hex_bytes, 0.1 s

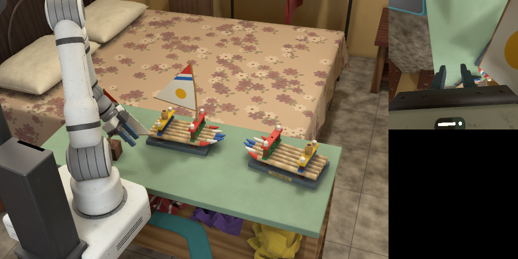R -274 998 1311, 56 83 -8, 17 -1 99, 31. Camera 1154, -3 59 80, 100 6 0

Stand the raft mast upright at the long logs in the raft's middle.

92285A759783791765B84
